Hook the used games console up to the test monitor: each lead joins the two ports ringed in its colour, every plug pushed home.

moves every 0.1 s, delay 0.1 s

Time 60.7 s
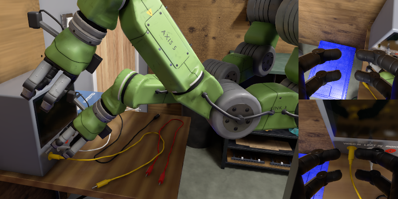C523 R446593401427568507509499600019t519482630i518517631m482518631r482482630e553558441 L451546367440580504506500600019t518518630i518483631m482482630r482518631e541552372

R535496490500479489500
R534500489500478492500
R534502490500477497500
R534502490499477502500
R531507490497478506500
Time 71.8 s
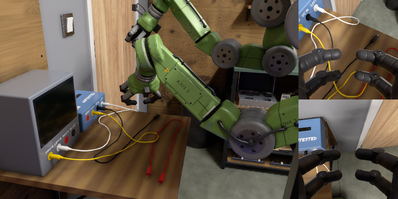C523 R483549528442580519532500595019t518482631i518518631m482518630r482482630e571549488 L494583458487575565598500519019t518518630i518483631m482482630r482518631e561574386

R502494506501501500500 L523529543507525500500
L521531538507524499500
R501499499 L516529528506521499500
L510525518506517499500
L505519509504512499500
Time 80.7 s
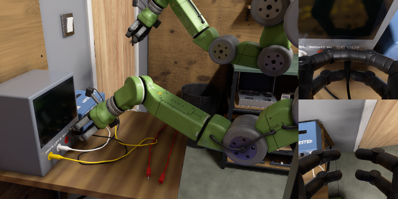C523 R484546532443580520533500594019t518482631i518518631m482518630r482482630e570547490 L446602436424562518523500597000t518506629i518497629m482488631r482511630e560580388

hold
L498499500
L496499500
L495499500
L493499501
L492499501r500478485
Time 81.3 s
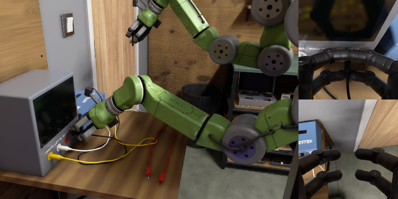C523 R484546532443580520533500594019t518482631i518518631m482518630r482482630e570547490 L445602436424562518523500597000t518506629i518497629m482488630r482511630e559579388

L491499501
L492498501
Lm500522486
hold
hold
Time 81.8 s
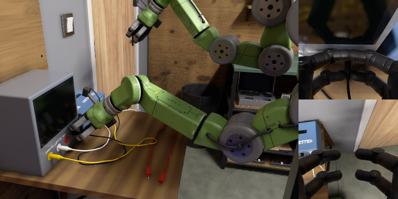C523 R484546532443580520533500594019t518482631i518518631m482518630r482482630e569547490 L444602437424563518523500597000t518506629i518497629m482489629r482511630e557579389

L498498500i500519485m500521486
R499501498 L501499499501501500500t500492494i500513490m500516490r500482489
R499503490500497500500 L502499499500501500500t500502499i500499497m500505496r500495496
R499505481500494500500e499511497 L503497499t500510502i500488501m500495500r500505500e501499500
R499508470500490500500 L506490498500500500500t500511503i500486502m500493501r500507500
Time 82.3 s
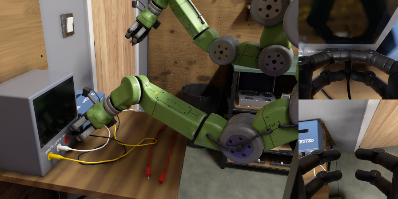C523 R483548529443580518530500595019t518482631i518518631m482518630r482482630e570548490 L444602437424563519524500597000t518508629i518495628m482489630r482511630e558579388

R498511460500487500500 L511482497500500498500t500508502m500492502r500508501
R497514450500484500500 L521476493499500495500t500503500m500496501r500504501
R497517443499481500500 L529473487498499491500m500499500r500501500
R497519440499480500500 L527468473498498490500
R497519440499480500500 L521464459498497490500
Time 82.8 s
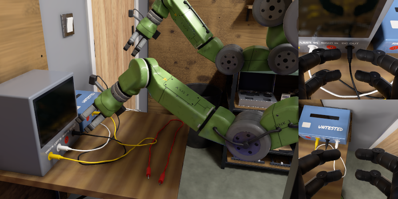C523 R481555503440580502502499600019t518482631i518518631m482518630r482482630e574554483 L454591432430569517523499597019t518518631i518483631m482482631r482518631e561576387

R498519440499479500500 L514463451498497492500
R500520440499479500500e504504495 L508463448498496494500e493488493
R502521440499478501500 L503463446499496495500
R503521440499478501500 L498464445499496496500
R505520441499478501500 L495464445499495497500
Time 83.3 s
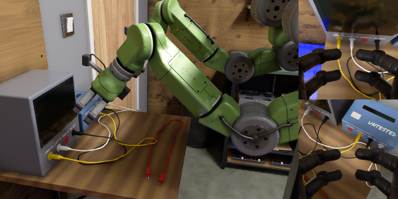C523 R480567470443579478464500593019t518482631i518518631m482518630r482482630e579560476 L459571405437577512517499599019t518518631i518483631m482482631r482518631e560569382

R507521441498478502500 L492464446499495497500
R510521442498477502500 L489465447499496498500
R512521443497476502500 L488466448499496499500
R516522444496476503500e501504497 L490471456500496499500e477480486
R521523446496476503500 L492478466500496499500
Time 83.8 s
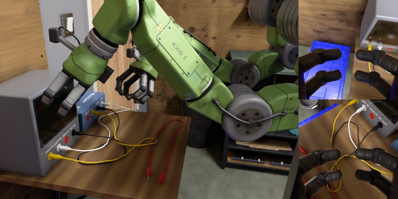C523 R485578437455577454428500570019t518482631i518518631m482518630r482482630e581565472 L453553376440579506510499600019t518518631i518482631m482482631r482518630e549556376

R524525449495475503500 L494484477
R524527451494474503500e502505498 L496489485e487497494
R521530455493473502500 L499494493
R518533460493474502500
R513530471493478502500 L501500501499499500500
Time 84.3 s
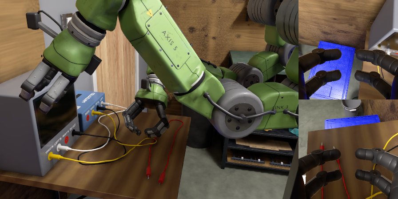C523 R497593409480570432404500529019t518482631i518518631m482518630r482482630e583568470 L451546366440580505507499600019t518518631i518482631m482482631r482518631e541552371

R509526482494483501500
R505520490496488500500
R503513495497492500500
R501506499
R501502501500499500500
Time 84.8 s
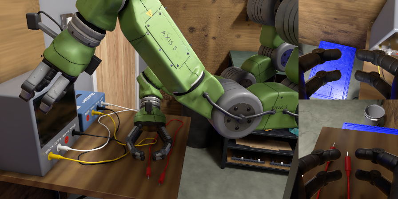C523 R501605401498564423400500504019t518482631i518518631m482518630r482482630e578572468 L450547366440580504506500600019t518518631i518482631m482482631r482518630e541552371

hold
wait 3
R501499501 L501499501
L501498502
hold
R501500501 L502499501
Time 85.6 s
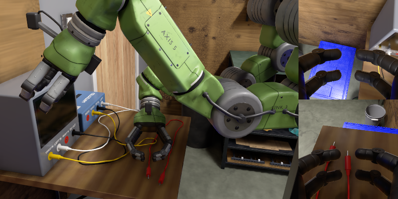C523 R501605401498564423400500503019t518482631i518518631m482518630r482482630e577572468 L450547366440580504506500600019t518518631i518482631m482482631r482518630e541552371

hold
R501499501
R501502501
R502508501
R502511500
R501510497
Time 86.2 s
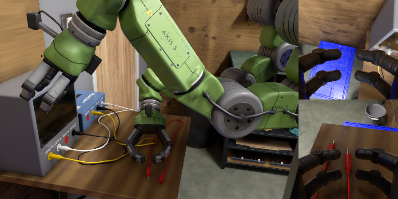C523 R501607401498564424400500503019t518482631i518518631m482518630r482482630e577572468 L451547366440580504506500600019t518518631i518482631m482482631r482518631e541552372

R501508495
R501505494
R501503496
R501501498
hold
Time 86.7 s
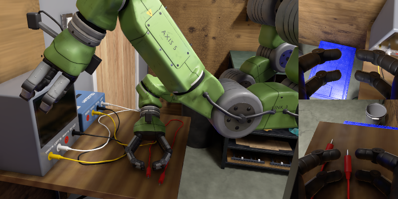C523 R501611399498564424400500503019t518482631i518518631m482518630r482482630e577573468 L450547366440580504506500600019t518518631i518482631m482482631r482518630e541552372

Rm500500501
hold
Rt500506500i500495500m500496501r500504501
Rm500495500
Ri500495500m500495500r500505500
Rt500503500i500495500m500495500r500505500
Rt500503500i500495500m500495500r500505500
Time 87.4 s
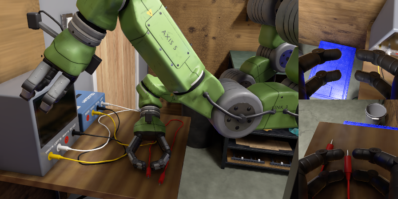C523 R501611399498564424400500503009t518488631i518513631m482514630r482486631e577573468 L451547366440580504506500600019t518518631i518482631m482482631r482518630e541552372

Rt500503499i500495500m500495500r500505500
Rt500504500i500495500m500499500r500501500
Rt500504500i500495500m500500499
Rt500504500m500500499r500500499
Rt500500498i500497498m500496498r500504498
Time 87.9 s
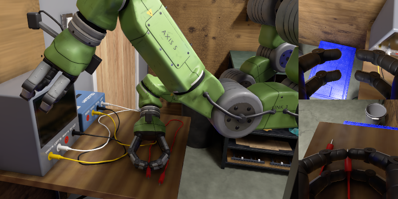C523 R501611399498564424400500503000t518493631i518507631m482511631r482488631e577573468 L451547366440580504506500600019t518518631i518482631m482482631r482518630e541552372

Rt500504495i500491493m500489494r500511494
Rt500510492i500483487m500482489r500518489
Rt500513490i500480484m500477484r500523484
hold
Ri500481486
R501496501500501500500t501512492
R500488501499503500500
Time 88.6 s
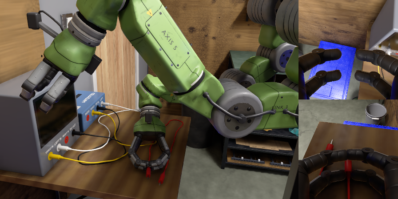C523 R501611399498565424400500504000t518494629i518504629m482511631r482488631e577573468 L451547366440580504506500600019t518518631i518482631m482482631r482518630e541552372

R497480502499508501500
R493476504500513501500
R488475506500518500500
R483478508499523500500
R479483510499526500500
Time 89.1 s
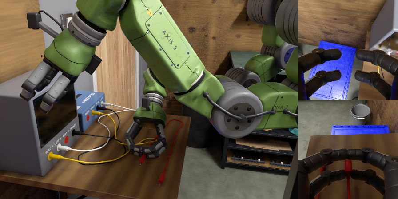C523 R496600401479564426404500527000t519494629i518504629m482511631r482488631e581572469 L451547366440580504506500600019t518518631i518482631m482482631r482518630e541552372

R477489511499527500500
R476493512500527501500
R476496512500527501500
R476497512500527501500
R476499513500527501500
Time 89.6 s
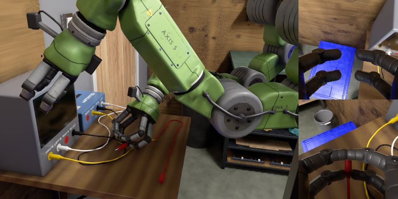C523 R482595407446563444429501570000t519494629i518504629m482511631r482488631e586571469 L450547366440580504506500600019t518518631i518482631m482482631r482518630e541552372

R476500513500527502500
R476501513500527502500
R477502513500527501500
R477504513500527501500
R475506513500527501500
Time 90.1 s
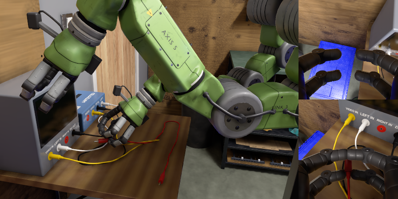C523 R468596415425562477471501596000t519494629i518504629m482511631r482488631e583571466 L451547366440580504506500600019t518518631i518482631m482482631r482518631e541552372

R472507513500528501500
R472508513501525501500
R473508511501520501500
R477508509500515500500
R483506507500510500500
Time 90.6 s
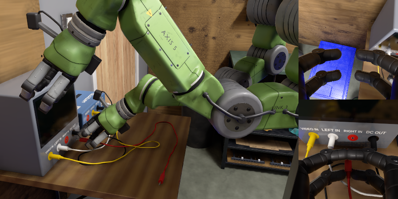C523 R452600423422561511514501599000t519494629i518504629m482511631r482488631e569568456 L450547366440580504506500600019t518518631i518482631m482482631r482518630e541552372

R490504505501506500500
hold
hold
hold
hold
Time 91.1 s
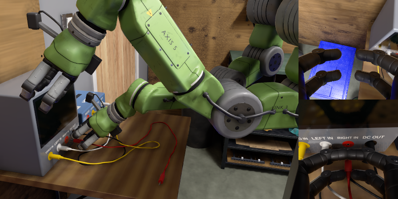C523 R448602424423562517521500598000t519494629i518504629m482511631r482488631e563567453 L451547366440580504506500600019t518518631i518482631m482482631r482518631e542552372

hold
R497501502500501500500
R494503502500502500500
R495502502
R497500502m500476483r500524483
R497499502
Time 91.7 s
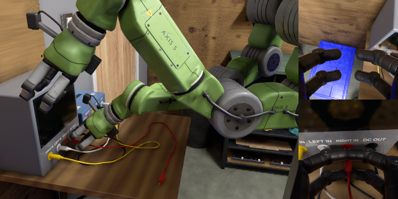C523 R446603425423562518523500597000t519494629i518504629m482511631r482489631e561566452 L450547366440580504506500600019t518518631i518482631m482482631r482518631e541552372

R497498501
R497497501
R497496501
R498496501
hold
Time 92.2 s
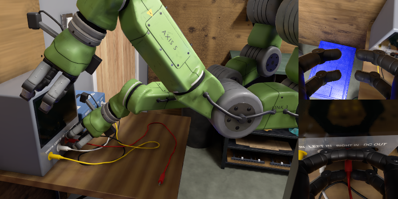C523 R444602425424562518523500597000t519494629i518504629m482511631r482489631e559565452 L451547366440580504506500600019t518518631i518482631m482482631r482518631e542552372

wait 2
R500499501
R498499502
R496498502
R495498502
R494498503499501501500
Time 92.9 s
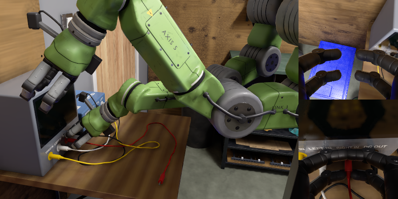C523 R443602425424562518523500597000t519494629i518504629m482511631r482489631e559565452 L451547366440580504506500600019t518518631i518482631m482482631r482518630e541552372

R493499503
R492499503500500501500
R492499503
R493498503r500524484
hold
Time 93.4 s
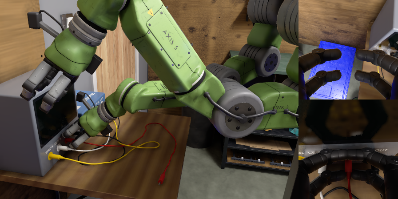C523 R442602426424562518523500597000t519494629i518504629m482512631r482489630e557564451 L451546366440580504506500600019t518518631i518482631m482482631r482518630e541552372

hold
hold
R497498501t500510493i500483488m500478486r500521487
R501499500500500501500t500502497i500495495m500488493r500511493
R502499500t500492501i500508500m500501498r500499498
